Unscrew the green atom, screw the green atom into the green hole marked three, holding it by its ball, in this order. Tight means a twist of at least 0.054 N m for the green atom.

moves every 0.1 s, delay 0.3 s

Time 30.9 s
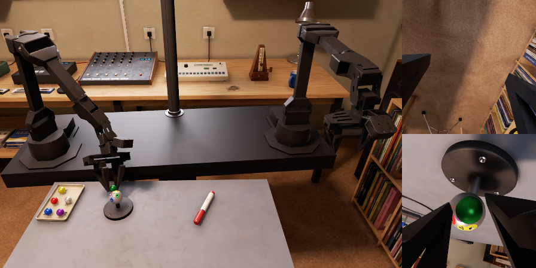C534 R431655406520570431559547566030 L597615401500600501600500508066

R502494498515552447500
R502494498510538461500
hold
R502494498502508490500
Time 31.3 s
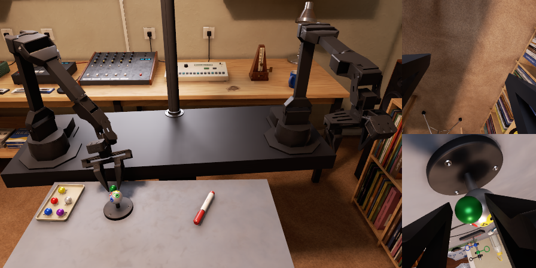C534 R431655406520570431598480509030 L597615401500600501600500508066

hold
hold
R502494499499500498495
hold
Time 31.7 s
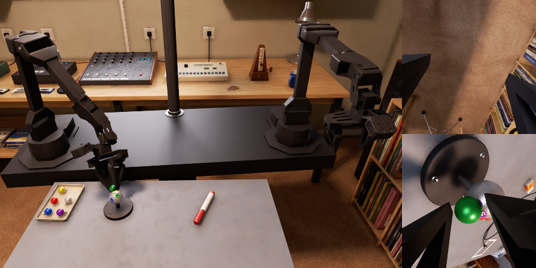C534 R431655406520570431583451475030 L597615401500600501600500508066

R502493499499500498495
hold
R502493499499500498495
hold
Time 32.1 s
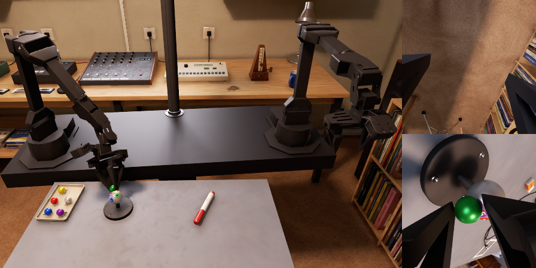C534 R431655406520570431583451474025 L597615401500600501600500508066

R503493499498497501495
R503494498494483515504
R503494498489467532500
R504494498485454545500
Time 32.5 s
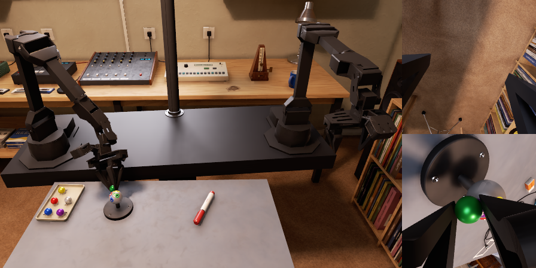C534 R431655406520570431583451474021 L597615401500600501600500508066

R504494498483448550500
R503494498483447551500
R503494498483447552500
R503494498483446553500
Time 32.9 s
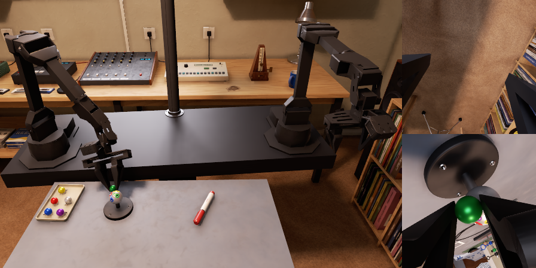C534 R431655406520570431598482511021 L597615401500600501600500508066

R502494498483446553500
R502494497483447552500
R502494497483447551500
R503494497483447551500
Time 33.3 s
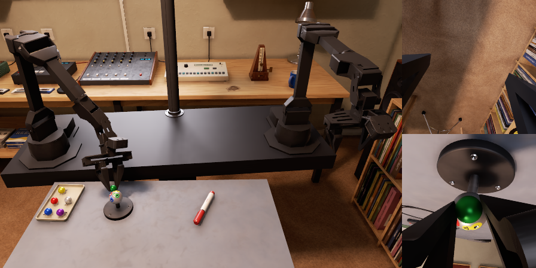C534 R431655406520570431566542562021 L597615401500600501600500508066

R503494497483446552500
R503494497482446553500
R503493497482446552500
R503493497482446552500
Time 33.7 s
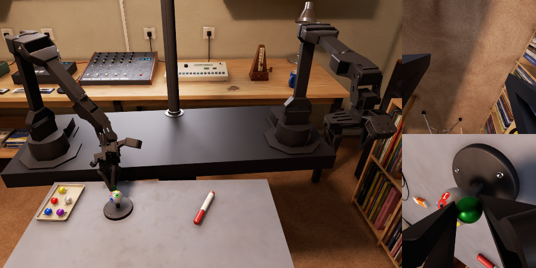C534 R431655406521570432499570571021 L597615401500600501600500508066

R503493497482446552500
R503493497482446553500
R503493497482445553500
R503493497482445552500
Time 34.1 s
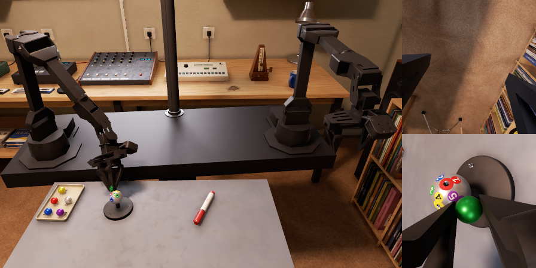C534 R431655406520570432418550527021 L597615401500600501600500508066

R504493497483446552500
R503493497483446552500
R503494498483446552500
R503494498483446552500
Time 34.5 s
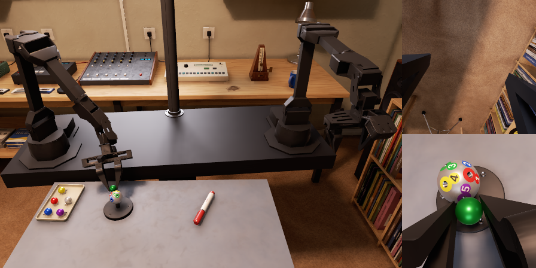C534 R431655406520570431406493466021 L597615401500600501600500508066

R503494497483446552500
R503494497483446552500
R502493497483448550500
R502493497486458540500
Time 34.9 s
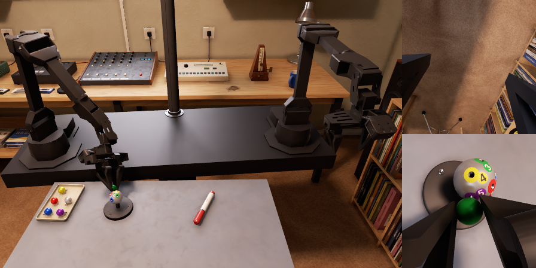C534 R431655406520570431453446431021 L597615401500600501600500508066

R502493497490470528510
R502493496493483516509
hold
hold
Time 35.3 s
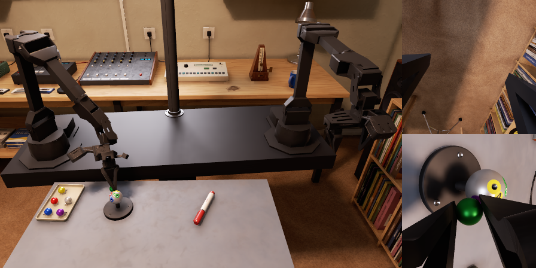C534 R431655406520570432531429437021 L597615401500600501600500508066

R503493497499502496500
R503494497504517482500
R503494497509534465500
R503494497513547452500
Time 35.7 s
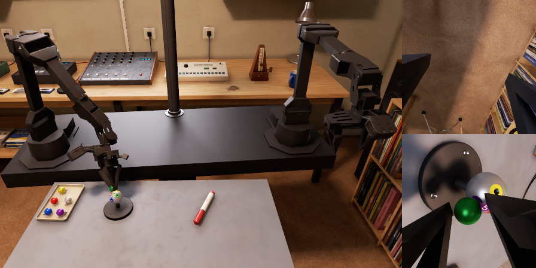C534 R431655406520570431550432446030 L597615401500600501600500508066

R503494497515553446500
R503494497515555444500
R503494498515555444500
R503494498515555444500
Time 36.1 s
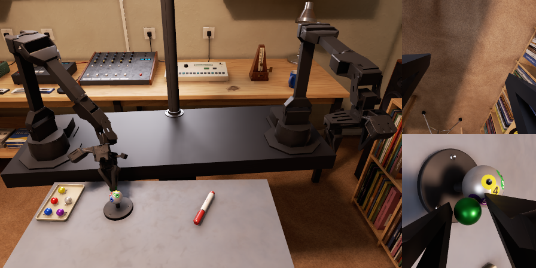C534 R431655406520570431501430429030 L597615401500600501600500508066

R503494498515555444500
R503494498515555444500
R503494498515555443500
R503494498515555444500
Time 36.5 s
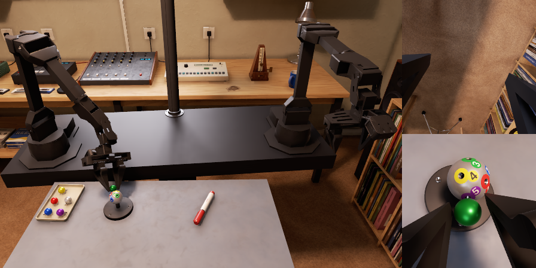C534 R431655406520570431425466444030 L597615401500600501600500508066

R503494498515555444500
R503494498515555444500
R503494498515555444500
R503494498515555444500
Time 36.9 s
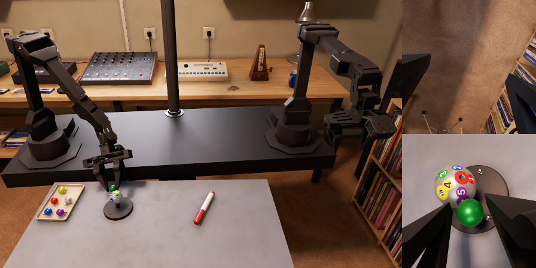C534 R431655406520570431404528500030 L597615401500600501600500508066

R503494498515555444500
R503494498515555444500
R503494498515555443500
R503494498515555443500
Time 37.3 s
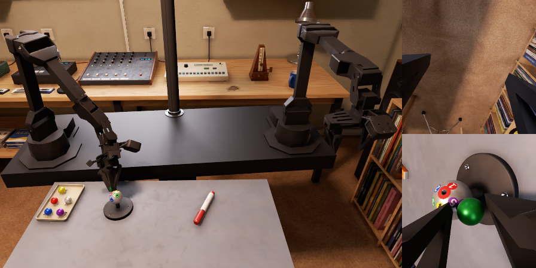C534 R431655406520570431455569557030 L597615401500600501600500508066

R503494498515555444500
R503494498515554444500
R502494498516554444500
R502494498516555444500
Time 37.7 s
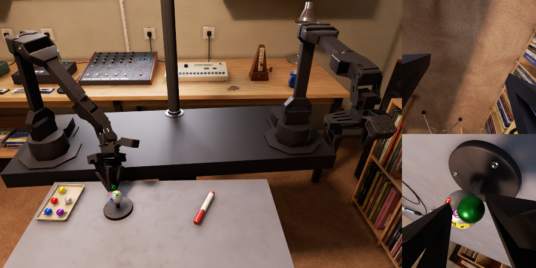C534 R431655406520570431540558571030 L597615401500600501600500508066

R502495499516555444500
R502494499516555444500
R503494499514552446500
R503494499510538461500
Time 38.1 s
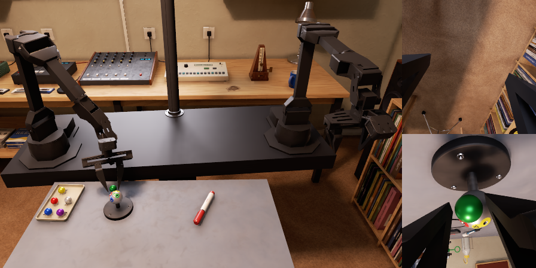C534 R431655406520570431595504532030 L597615401500600501600500508066

R503494499505521478500
hold
hold
R503494498499500497495
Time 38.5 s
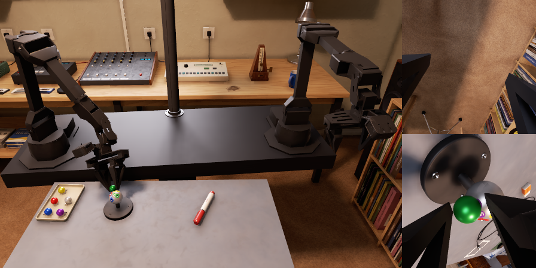C534 R431655406520570431588456481030 L597615401500600501600500508066

R503494498499500498500
R503494498499500498495
R503494499499500498495
hold
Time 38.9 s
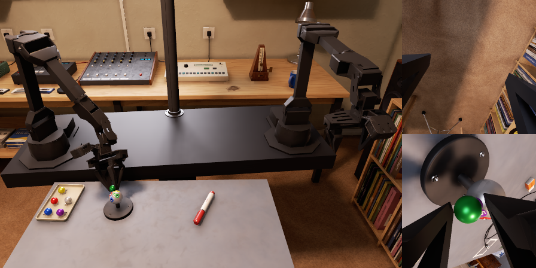C534 R431655406520570431583451474025 L597615401500600501600500508066

R503494499499499499495
hold
R503494499499499499495
R504494499498497501504
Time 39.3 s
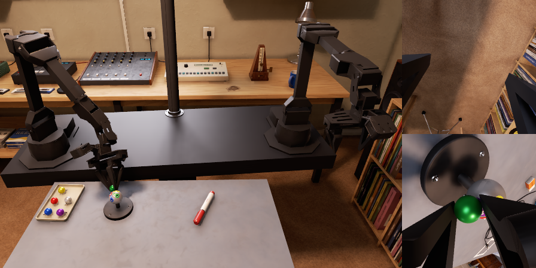C534 R431655406520570431583450474021 L597615401500600501600500508066

R504494498494483515500
R504493498489467531500
R504493498485454544500
R504494498484448550500
R503494498483447552500
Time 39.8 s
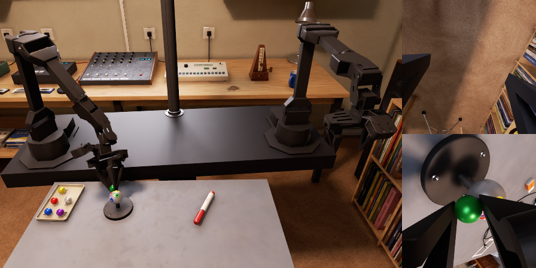C534 R431655406520570431586454478021 L597615401500600501600500508066

R503494498483447552500
R502494498483447552500
R502494498483447552500
R502494497483446553500
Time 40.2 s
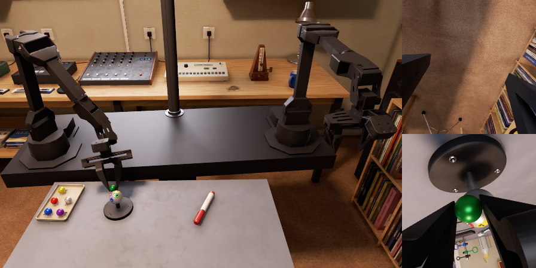C534 R431655406520570431594505533021 L597615401500600501600500508066

R502494497483446553500
R501494497483446553500
R501493496483447552500
R501493496483447552500
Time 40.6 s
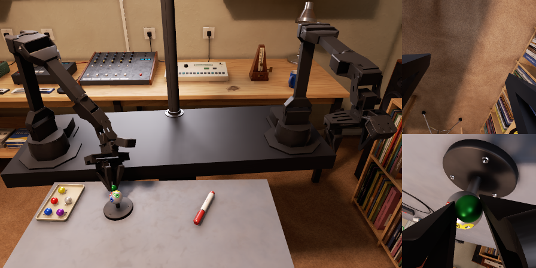C534 R432655406521570431550553569021 L597615401500600501600500508066

R502493496483447552500
R502493495483447551500
R502493495483447551500
R502493495483446552500
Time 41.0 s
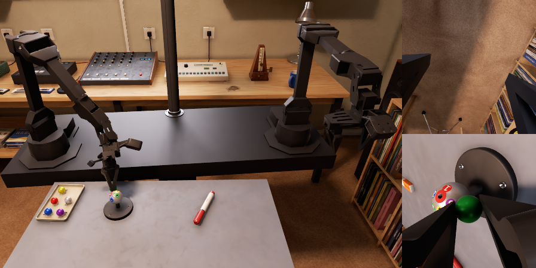C534 R431655407520570432457569558021 L597615401500600501600500508066

R503492495482446552500
R503492496482446552500
R503492496483446552500
R503493496483446552500
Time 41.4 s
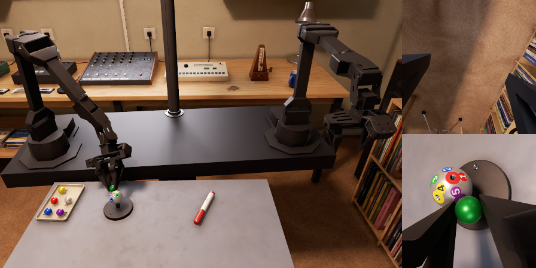C534 R431655406520570432405531504021 L597615401500600501600500508066

R503493497483446552500
R503493497483447551500
R503493496483446551500
R503493496483446552500
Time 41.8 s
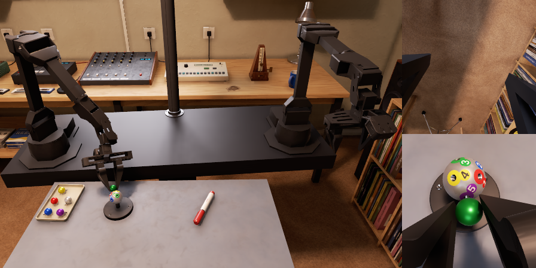C534 R431655406520570432421470446021 L597615401500600501600500508066

R502493496483448550500
R502493496486458541500
R502492496489470528510
R502492496493483516509
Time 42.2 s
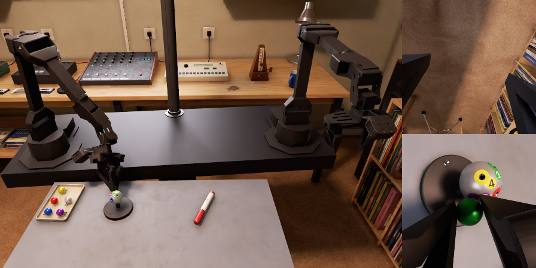C534 R431655406520570432482434427021 L597615401500600501600500508066

hold
hold
R503493496499502496500
R503493497504517481500
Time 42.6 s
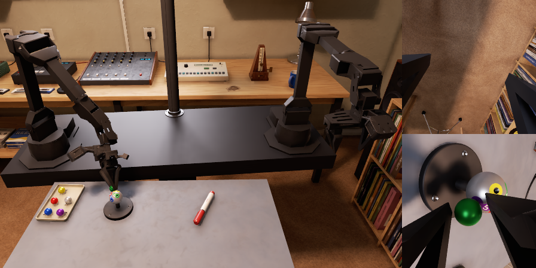C534 R431655406520570432547432444030 L597615401500600501600500508066

R503493497509534464500
R503494498513547452500
R503494498514553446500
R503494498515555444500
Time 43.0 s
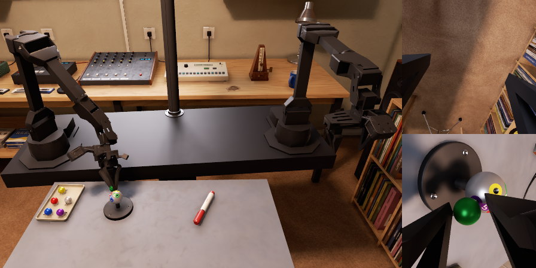C534 R431655406520570431544431443030 L597615401500600501600500508066

R503494498515555443500
R503494498515555444500
R503494498515555444500
R503494498515554444500
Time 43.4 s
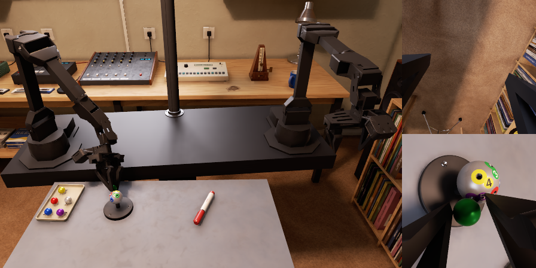C534 R431655406520570431469438428030 L597615401500600501600500508066

R503493498515555444500
R503494498515555444500
R503494498515555444500
R503494498515555444500
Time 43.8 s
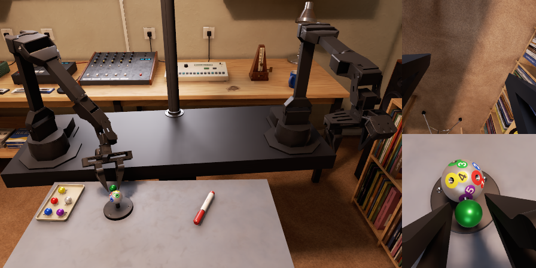C534 R431655406520570431408490463030 L597615401500600501600500508066

R503493498515555444500
R503494498515555444500
R503494498515555443500
R503494498515555444500
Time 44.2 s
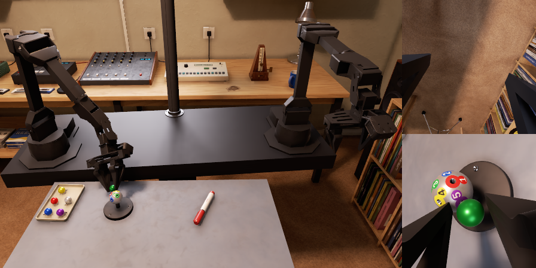C534 R431655406520570431416548525030 L597615401500600501600500508066

R503494498515555444500
R503494498515555444500
R503494498515555444500
R503494498515555444500
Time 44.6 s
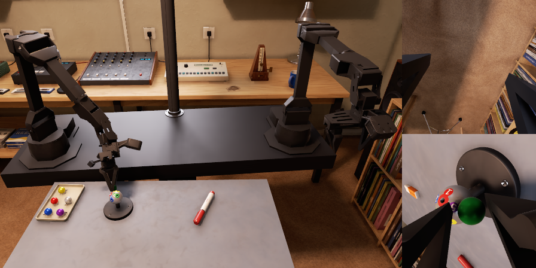C534 R431655406520570431487571569030 L597615401500600501600500508066

R503494498515555444500
R503494498515555444500
R503494498515555444500
R503494498515555444500
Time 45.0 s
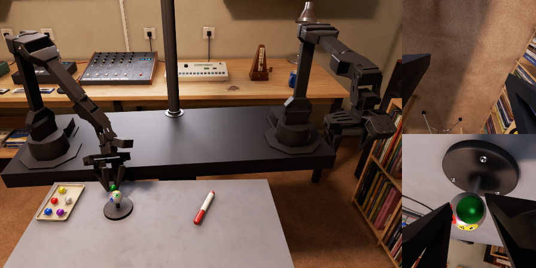C534 R431655406520570431567541561030 L597615401500600501600500508066

R504493498514552446500
R504493498510538460500
R504493498505521477500
hold
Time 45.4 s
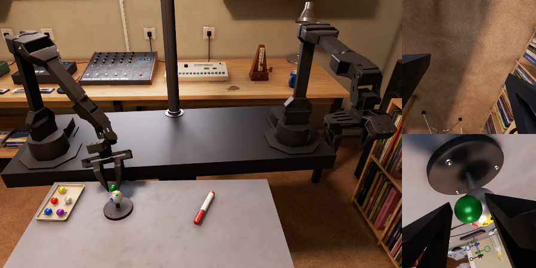C534 R431655406520570431598481508030 L597615401500600501600500508066

hold
R503493498499501498495
hold
R504493498499500498495
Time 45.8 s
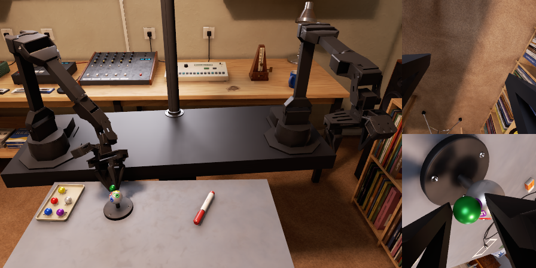C534 R431655406520570431583451474030 L597615401500600501600500508066

R504493498
R504493498498500498495
hold
R504493498496491507495
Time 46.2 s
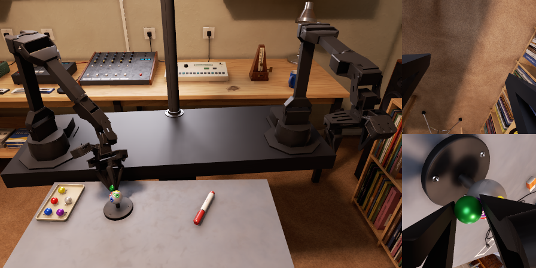C534 R431655406519570431583451473021 L597615401500600501600500508066

R504493498491474523504
R504493498487458539500
R504493498484449548500
R504493498484447551500
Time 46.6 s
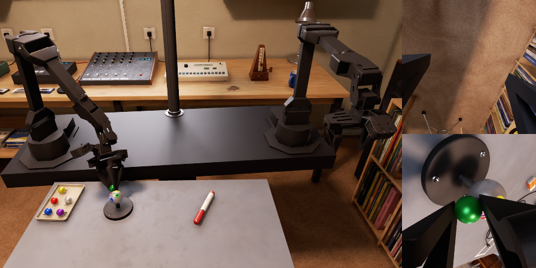C534 R431655406519570431583452474021 L597615401500600501600500508066

R504494499484446551500
R503494499484446552500
R503494498483446552500
R503494498483446552500
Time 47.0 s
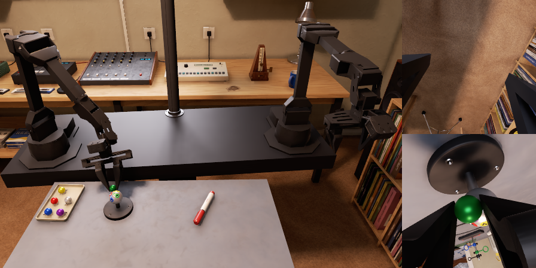C534 R431655406520570431597497525021 L597615401500600501600500508066

R502494498483446552500
R502494498483446552500
R502494497483446552500
R502494497483446552500
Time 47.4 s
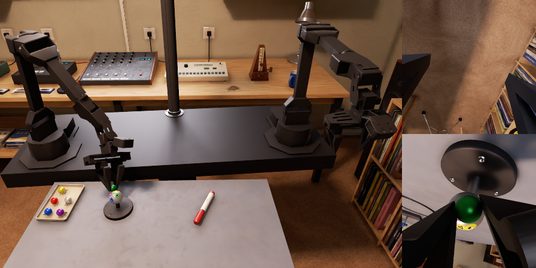C534 R431655406520570432550553569021 L597615401500600501600500508066

R501494497483446552500
R501493496483446552500
R501493496482446552500
R502493495482446552500
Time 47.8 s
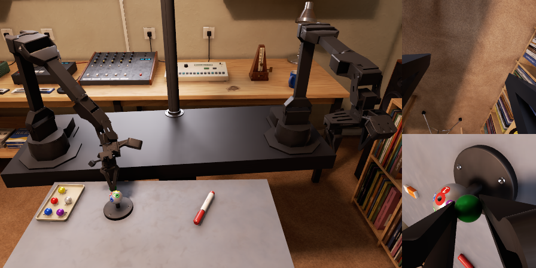C534 R432655407520570432478571567021 L597615401500600501600500508066

R502492495482446552500
R502492495482445553500
R503492495482445552500
R503493496483445552500
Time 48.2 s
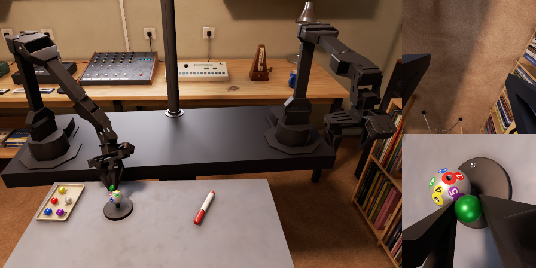C534 R431655407520571432409538513021 L597615401500600501600500508066

R503493496483445552500
R503494497483445552500
R503494497483446552500
R502494497483446552500
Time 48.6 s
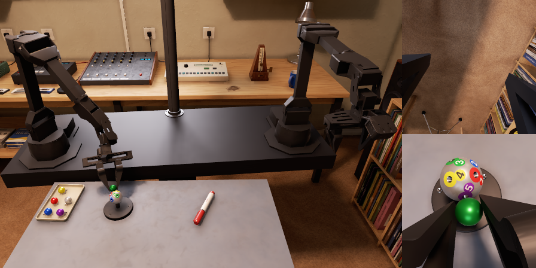C534 R431655406520570432414479453021 L597615401500600501600500508066

R502494497483446552500
R502494496485453546500
R502494496488464535500
R502494496492477522510
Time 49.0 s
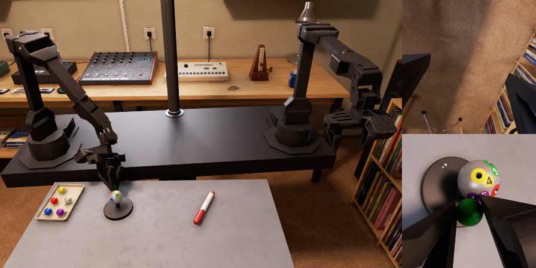C534 R431655406520570432482434427021 L597615401500600501600500508066

R502494496495488510509
hold
hold
R502494497501509490500
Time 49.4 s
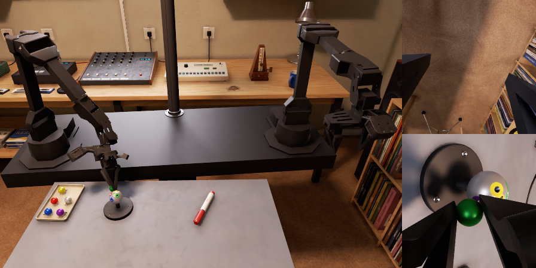C534 R431655406520570432544431442029 L597615401500600501600500508066

R502494498506525474500
R502494498511541458500
R502494498514551449500
R503494498515554445500
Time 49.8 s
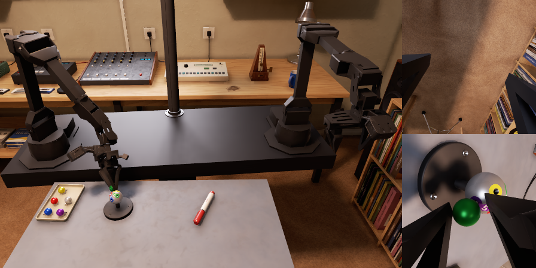C534 R431655406520570431547432444030 L597615401500600501600500508066

R503494498515555444500
R503493498515555444500
R503493498515555444500
R503493498515555444500
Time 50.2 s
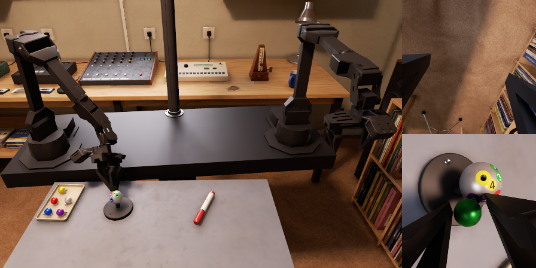C534 R431655406520570432479435427030 L597615401500600501600500508066

R503493497515556444500
R503493497515556444500
R503493497515556444500
R504493497514555444500
